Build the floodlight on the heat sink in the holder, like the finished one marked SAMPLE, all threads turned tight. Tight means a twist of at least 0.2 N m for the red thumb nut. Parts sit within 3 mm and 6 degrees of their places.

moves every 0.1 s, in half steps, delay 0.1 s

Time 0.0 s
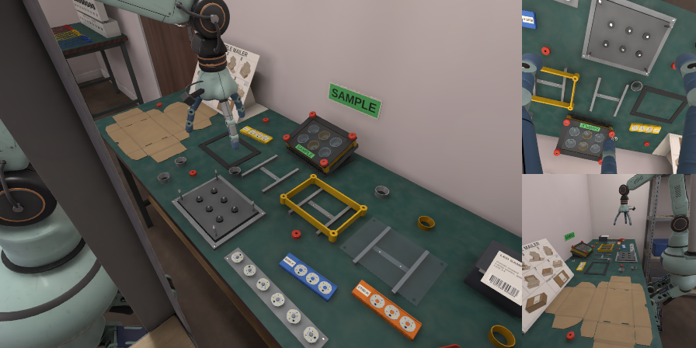C540 R470597409499600500453500588142t500418647i571541647m429541647e398506370

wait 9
R501504497t500501500i499500500m501500500
R503528480500504500500t500512500i490494500m510494500
R507554461500510500500
R511572449500514500500t500511500i491495500m509495500
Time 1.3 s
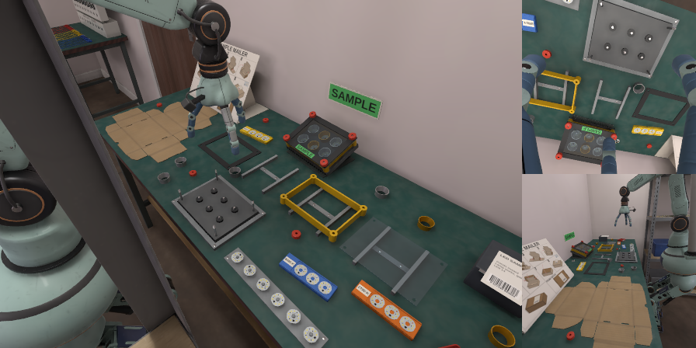C540 R470601406499600500455500589135t500425647i565538647m435538647e399506370

R514582439500514500500t500507499i491495499m509495499
R513586438499514498500t500506500i491495500m509495500
R511586438499516498500t500505500i491495500m509495500
R512584440499516498500t500506500i490494500m510494500
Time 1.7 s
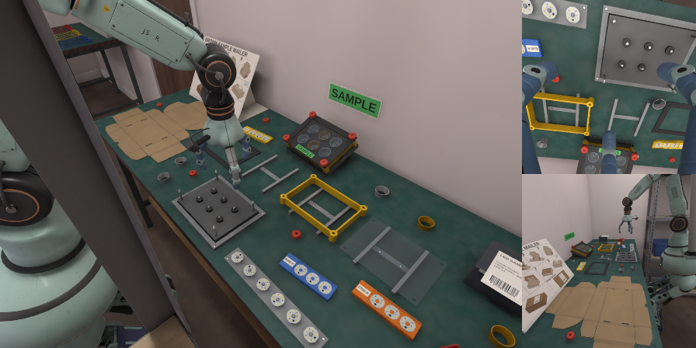C540 R473620393499600500466499594111t500435647i554531647m446531647e404508371

R513586438499514498500t500507500i490494500m510494500
R513586438499514498500t500508500i490494500m510494500
R512584440499516498500t500508500i490494500m510494500
R511586438497516499500t500508500i490494500m510494500
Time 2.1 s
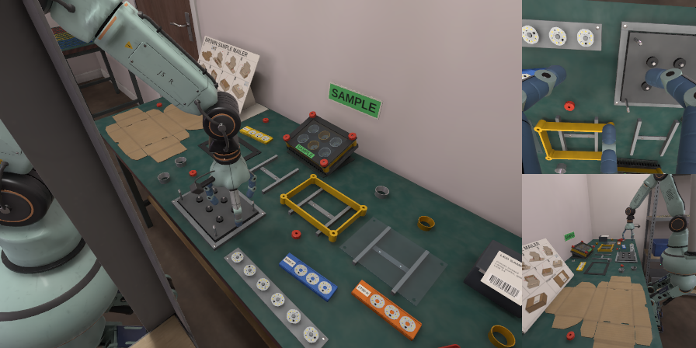C540 R476638379500600501477499597088t500443647i543525647m457525647e415512371

R512582442497514499500t500508500i490494500m510494500
R509572456500510500500t500508500i489494500m511494500
R505558473499506498500t500511500i489494500m511494500
R501532487499504498500t500512500i494496500m506496500
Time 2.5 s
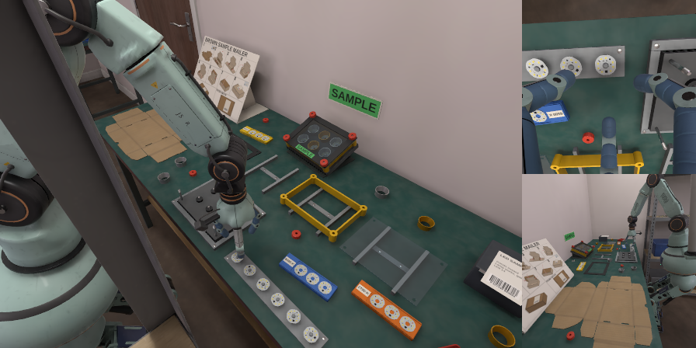C540 R478655368499600501486499599064t500453647i531518647m468518647e429520369

Rt500512500i495497500m505497500
Rt500512500i497498500m504498500
Rt500503499i494497498m506497498
Rt500511496i483490493m517490493
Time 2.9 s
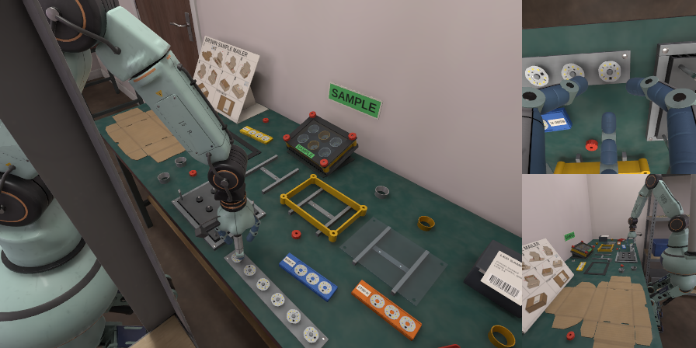C540 R478658367500600500487500599044t500467647i525514647m475514647e432522368

Rt500504499i495497498m505497498
Rt500512497i489494495m511494495
Rt500498502i506504503m494504503
Rt500499502i508505504m492505504
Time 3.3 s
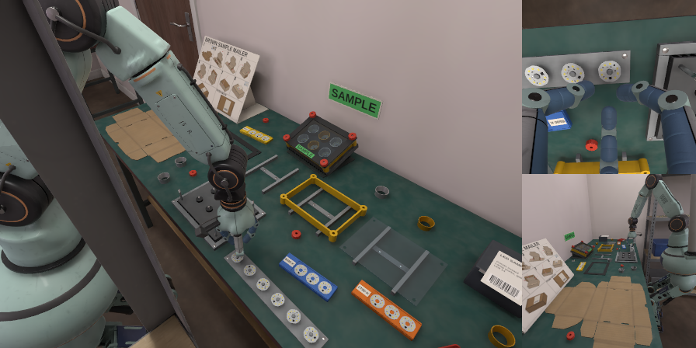C540 R478658367500600500487500599021t500476644i514508642m486508642e432522368

Ri510506504m490506504
Rt500499501i506503502m494503502
hold
R497504499
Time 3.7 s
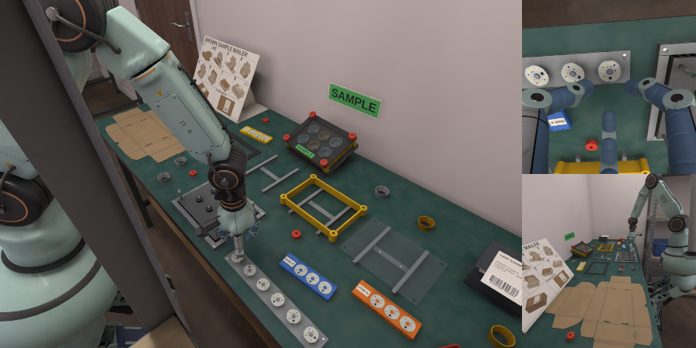C540 R478658367500600500487500599038t500473647i523514647m477514647e432522368

R492520495
R485538489
R488542490
R491540493
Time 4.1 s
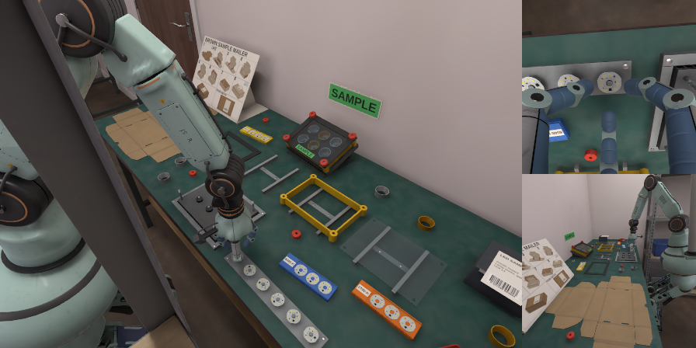C540 R476663366500600500487500599038t500473647i524514647m476513647e434524368

R495532498
R497522499
R500510500
hold
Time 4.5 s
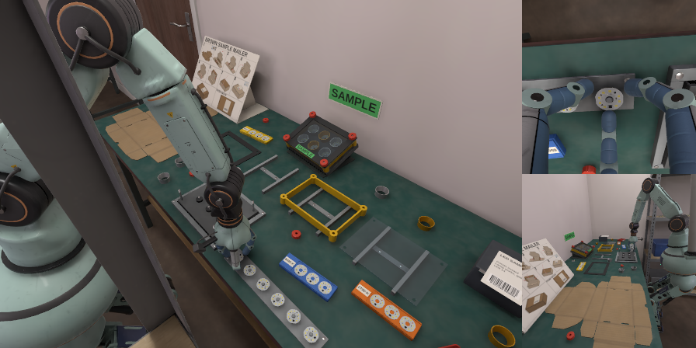C540 R475669365500600500487500599038t500473647i524514647m476513647e439528368

hold
Rt500505500i495498500m505497500
hold
Rt500505500i495497500
Rt500505500i495497500m505497500
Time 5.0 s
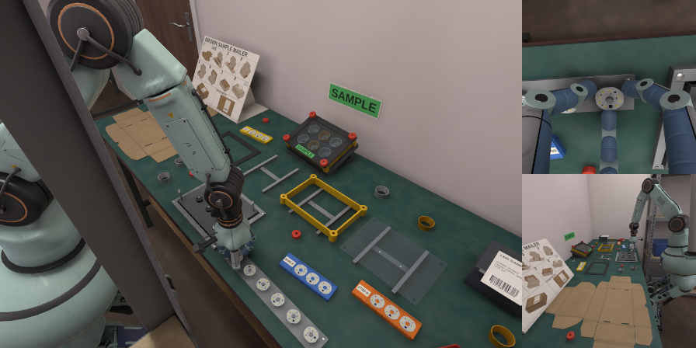C540 R475669365500600500487500599030t500477647i520512647m480512647e439528368

Rt500505500i498498500m501500500
Rt500502499i498498499m503498499
Rt500504497i493496496m507496496
Rt500503498i494497497m507496497
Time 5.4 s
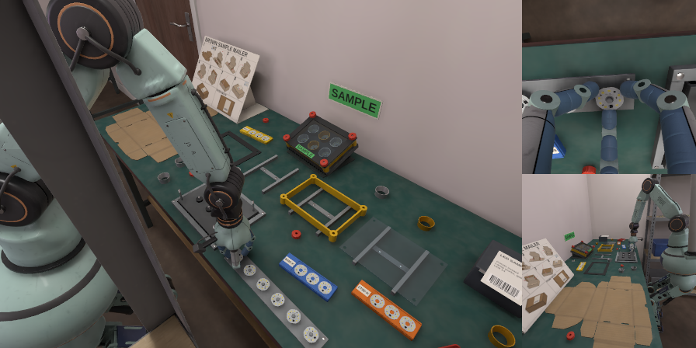C540 R475669365500600500487500599028t500479647i519511647m480512647e439528368

Ri495498498m505497498
Rt500503499
hold
Rm505497498
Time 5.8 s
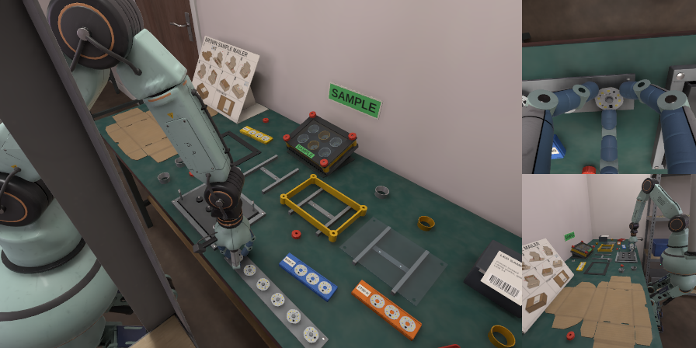C540 R475669365500600500487500599027t500479646i519511647m481511647e439528368

hold
R500488500
R500466500
R498442507
R492422520
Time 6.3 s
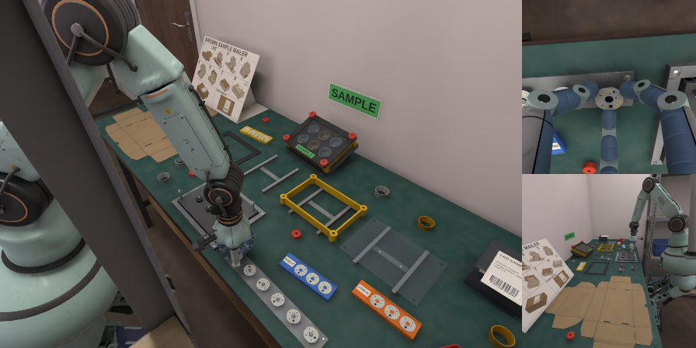C540 R475666365500600500487500599027t500479646i519511647m481511647e437526368

R483430545500496500500
R472456574500490500500
R467480594501486502500t500504499i495497498m506496497
R464494599501486502500i494497498
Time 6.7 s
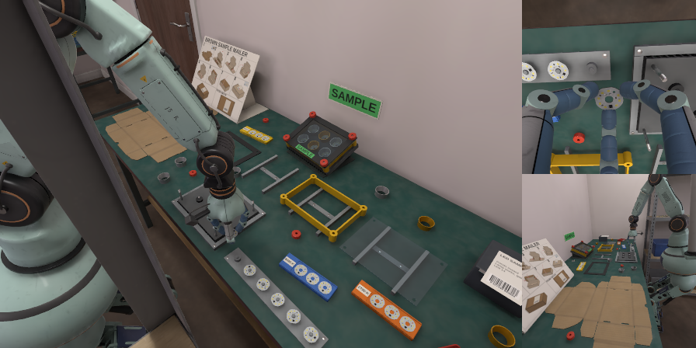C540 R472652375501600500484500599027t500479646i519511647m481511647e424517371

R464498599501486502500
R462500599501486502500
R462502599503486501500
R462502599502488499500
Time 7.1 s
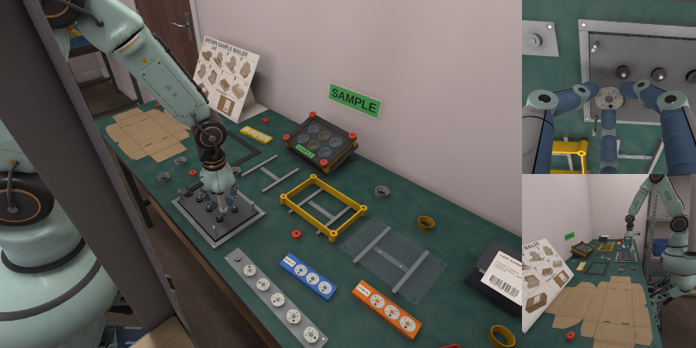C540 R464651396500600499473501596027t500478647i519511647m481511646e420516379

R462502599502488499500
R463500601503486501500
R468506587501488502500
R478518562501492502500
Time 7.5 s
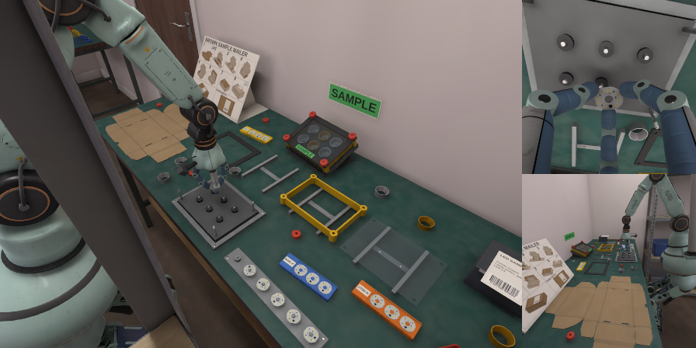C540 R456651418501600499464501593027t500478647i519511647m481510646e417517387

R486522537503496501500
hold
R499502503
hold
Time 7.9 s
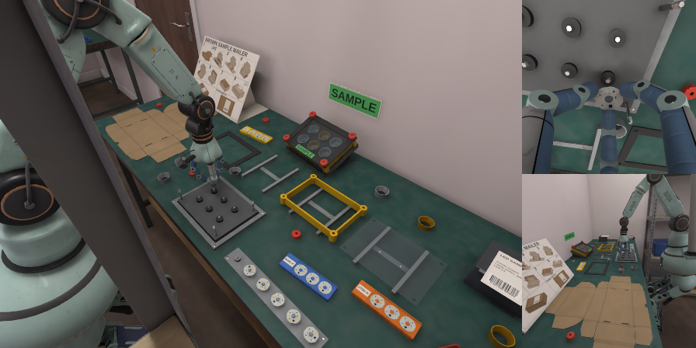C540 R452654427500600500460500592027t500478647i519511647m481510646e418520392

R500500500
R501512497
R501536497
R501548497
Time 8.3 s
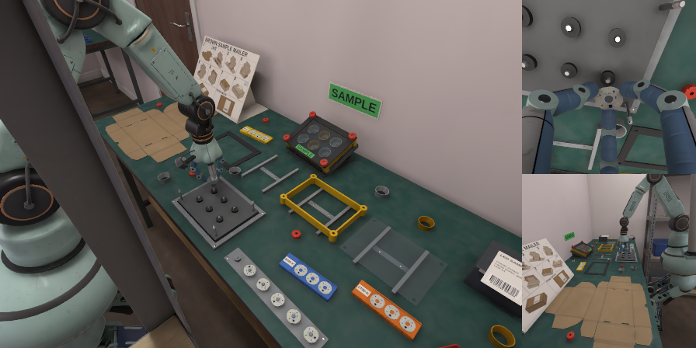C540 R452655427500600500460500592027t500478647i519511647m481510646e419520393

R502540499
R500528500
R499522498
R500514500
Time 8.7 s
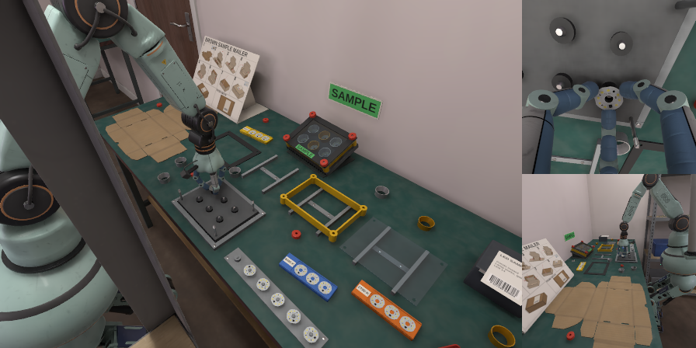C540 R453665426500600500460500592027t500478647i519511647m481510646e424526397

R500506500
Rt500502499i497498499m503499499
Rt500499500i500500501m501500500
Rt500498500i502501500m498501500
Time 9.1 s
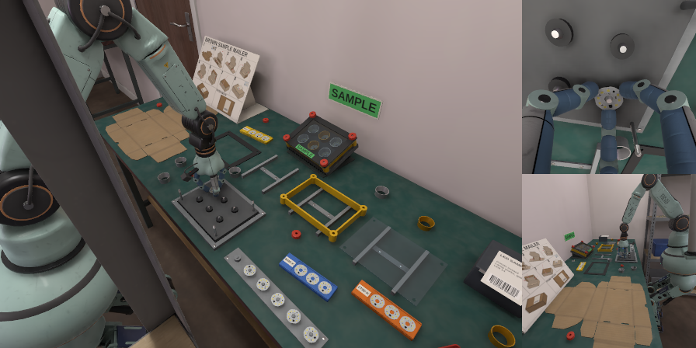C540 R453666426500600500460500592027t500478647i519511647m481511647e425526397

Rt500496500i504503500m496502500
Rt500494500i506504500m495503500
Rt500493500i506504500m495503500
Ri506504500
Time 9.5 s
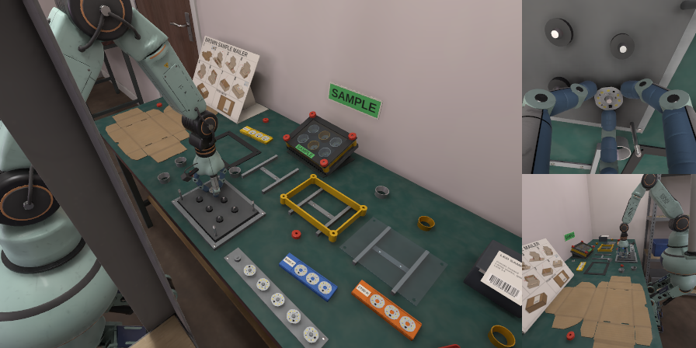C540 R453666426500600500460500592033t500476646i521512646m478512646e425526397

Rt500496500m497502500
Ri504502501
Rt500501500i499499500m502499499
Rt500505499i494496499m506497498
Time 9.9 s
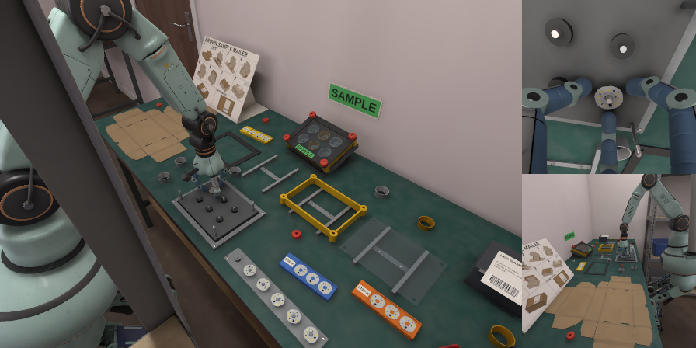C540 R453666426500600500460500592043t500470646i525515646m475514646e425526397

hold
hold
R500478500t500504499i495497498m505497499
R502454493t500502500i498499499m502499500
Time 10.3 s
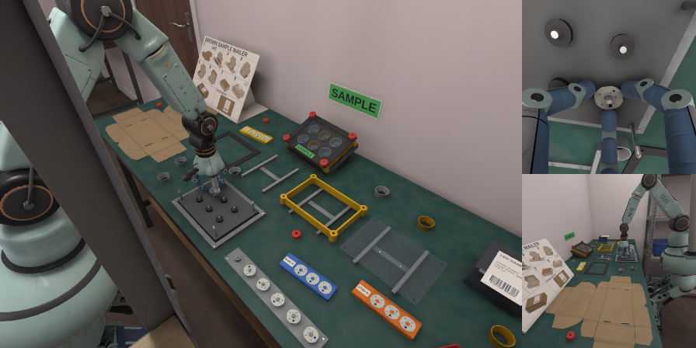C540 R453665426500600500460500592031t500475645i520512645m480512645e425526398

R513448467500504500500t500497501i505503501m495503502
R527458441500506500500i506503503
R538474419500508500500i505503502m495503502
R539492411498510501500
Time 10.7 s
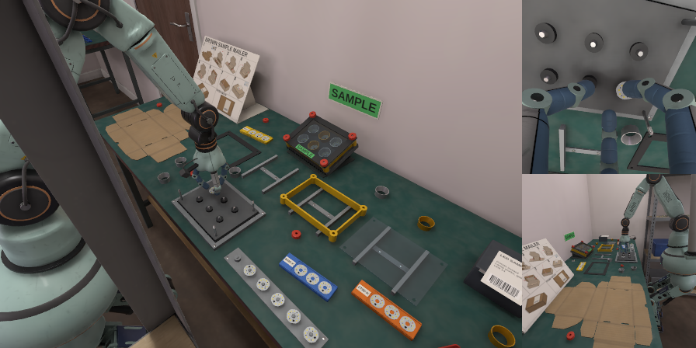C540 R457656418500600501463500593037t500473646i523513646m477513646e421520390

R541498405498512501500
R542500407498510501500
R541500405499510498500
R541498405499510498500
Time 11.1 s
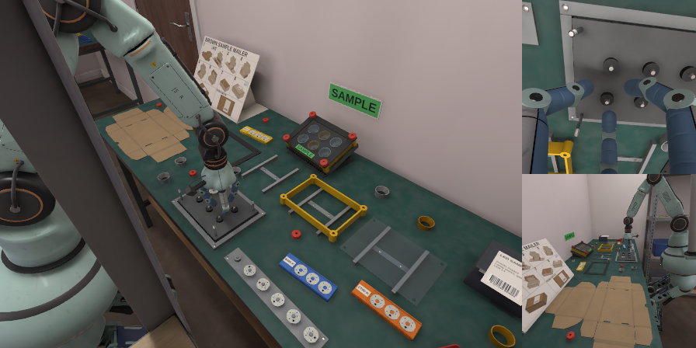C540 R466655397499600501471499596039t500473646i524514646m476514647e423518381

R540498408497510499500
R540500408498510501500
R541500405498512501500
R541500405497512499500
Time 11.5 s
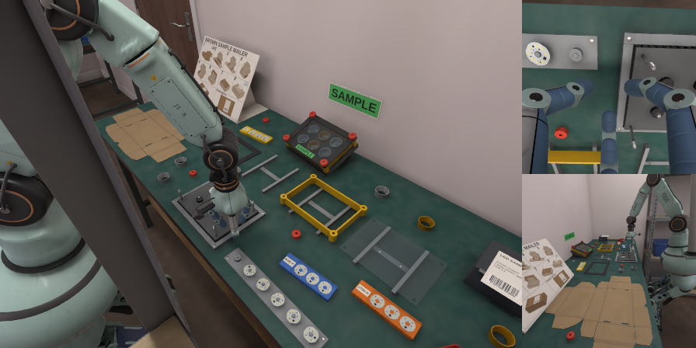C540 R475655377500600501478499598039t500473646i524514646m476514647e427519373

R540500408497510499500
R537506416497510499500
R526524439497508499500
R515538467
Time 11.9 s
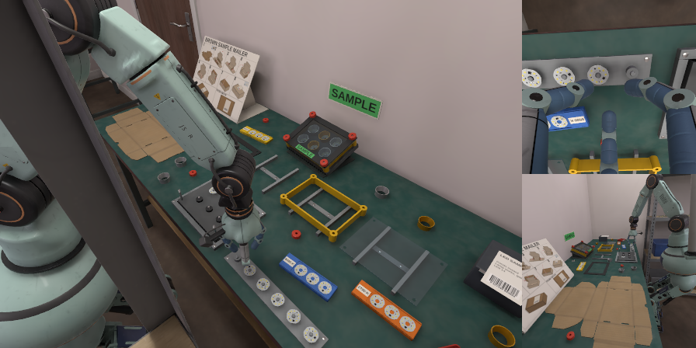C540 R483656358500600501486499599039t500473646i524514646m476514647e432522365

R506528487
hold
R500500500500500500500
hold
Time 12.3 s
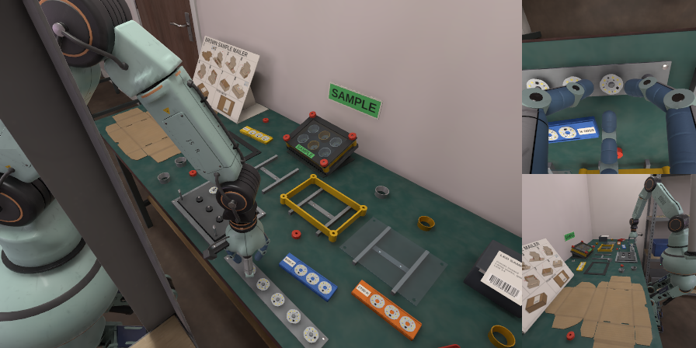C540 R484660355500600500487500599039t500473646i524514646m476514647e437525363

hold
R499524503
R498544505
R500544504
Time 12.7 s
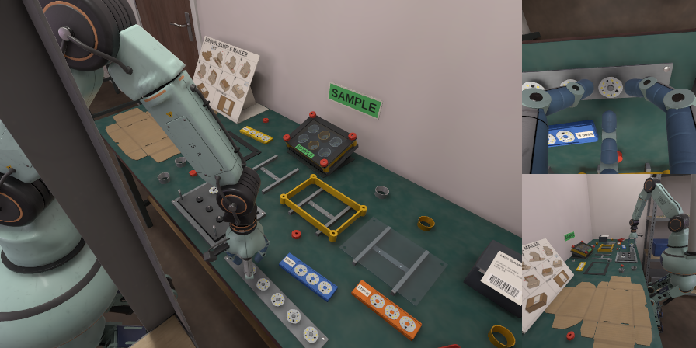C540 R484664355500600500487500599039t500473646i524514646m476514647e438526363

R501532502
R500516500
hold
hold
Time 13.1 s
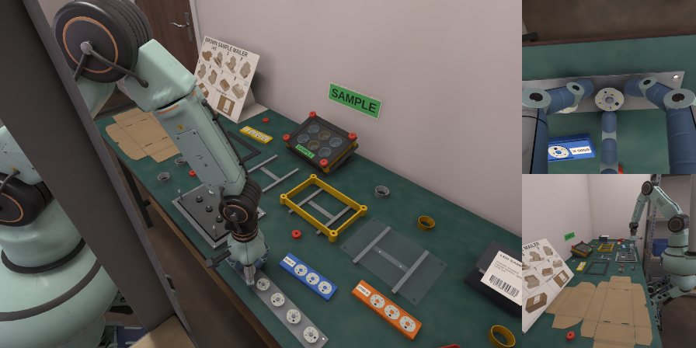C540 R484670356500600500487500599039t500473646i524514646m476514647e443531363

Rt500504500i496498500m504497500
hold
Ri496498500m504497500
Rt500504500i496498500m505498500
Rt500504500i496498500m501500500
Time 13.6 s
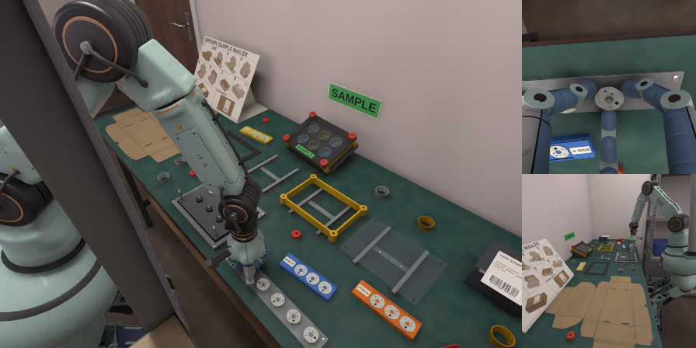C540 R484669356500600500487500599031t500476646i520512646m479511647e443531363

Ri501500500
Rt500501499i497498498m505497498
Rt500503498i494496497m508495496
Rt500502499m508495497
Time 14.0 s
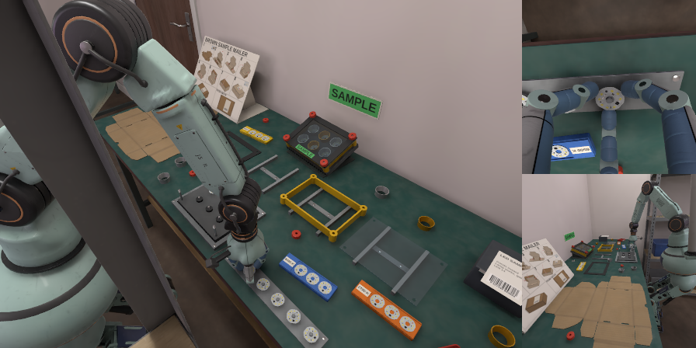C540 R484669356500600500487500599030t500478646i520512647m480512647e443531363

Rt500502499i496498499m505497498
hold
Rm505498498
hold
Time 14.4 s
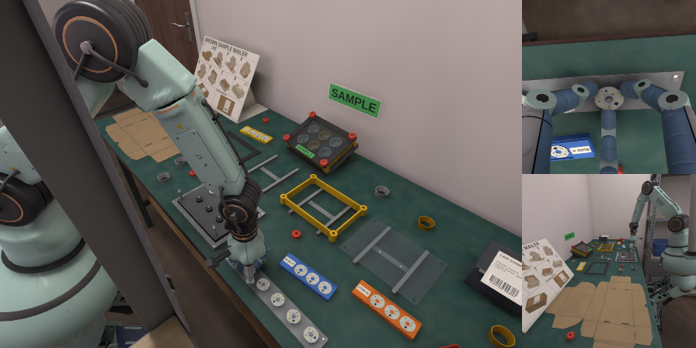C540 R484669356500600500487500599028t500478646i519511646m481510647e443531363

R500496500
R499476503
R495456510
R484454542500496500500
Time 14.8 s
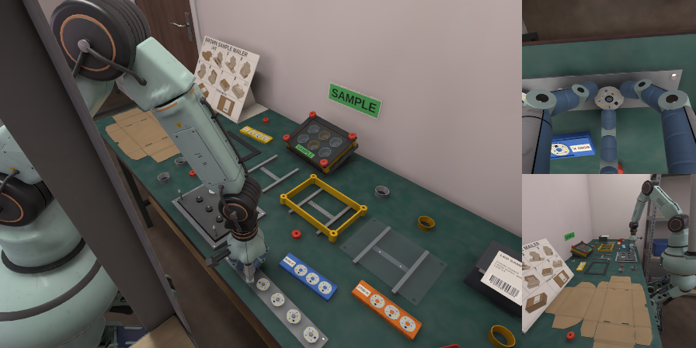C540 R484667356500600500487500599028t500478646i519511646m481511646e441529363

R472464574500492500500
R467474594500490500500
R463480601501490502500i495498498
R463482601501490502500t500503499m505498498
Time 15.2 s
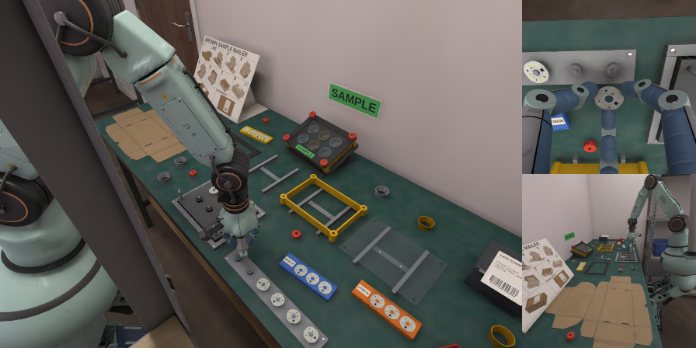C540 R479659370501600500482500598028t500478646i519511646m481511646e433523370

R463482601500490500500i494497498
R463484601502490499500i495497498
R461484602503490501500
R463484601503490501500
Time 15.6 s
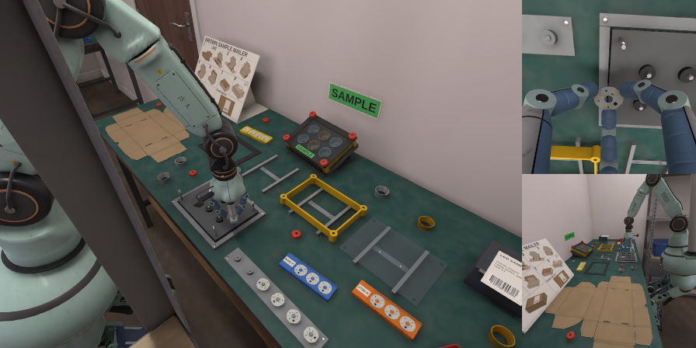C540 R471655392501600499474501597027t500478646i518511646m481511646e426519378

R464486597503490501500
R470498580503492501500
R480510555501494502500
R493512526
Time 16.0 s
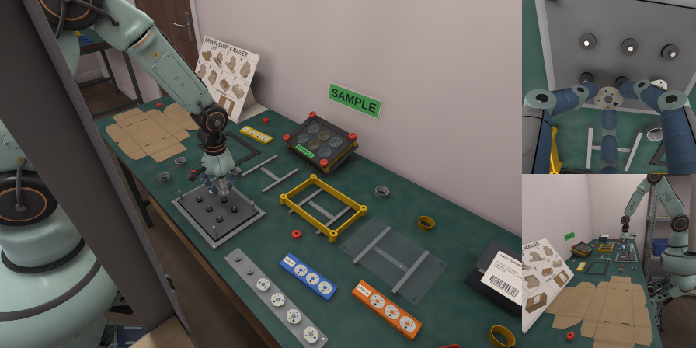C540 R463653412501600500468501595027t500478646i518511646m481511646e421519385

hold
R500500500
R500498500502500499500
R500500500i496497498m504496498
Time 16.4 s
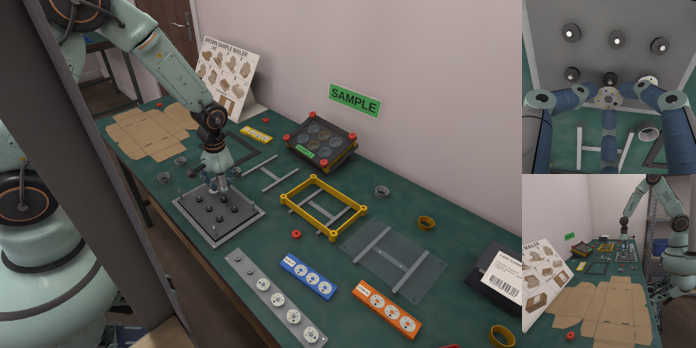C540 R462654416500600499467500594027t500478646i518511646m481511646e422520388

hold
R500504500
R501526502
R500546504
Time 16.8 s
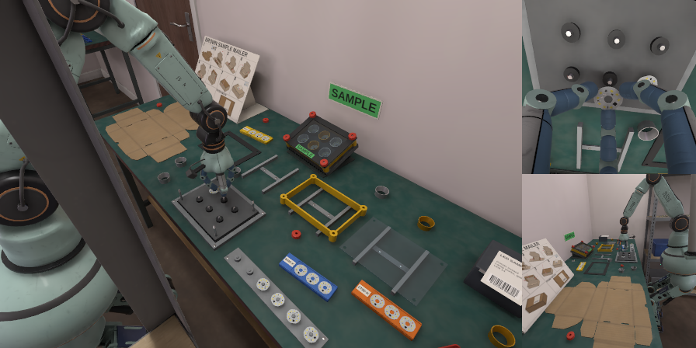C540 R462655416500600500467500594027t500478646i518511646m481510646e423521388

R499546503
R500536500
R500526500
R500520500
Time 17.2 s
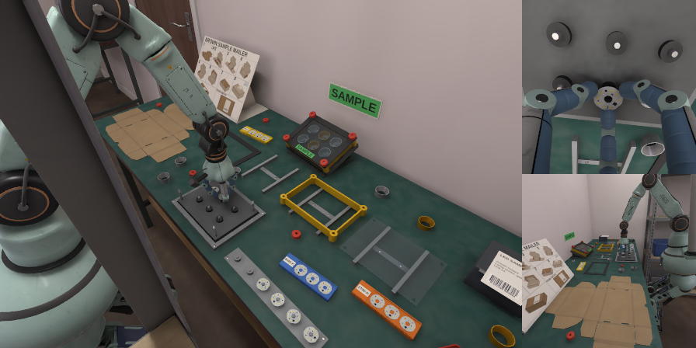C540 R462664416500600500466500594027t500478646i518511646m481510646e427525391

hold
Ri498498499m504499499
Rt500501500i499499500m501500500
Rt500499500i501501500m499501500
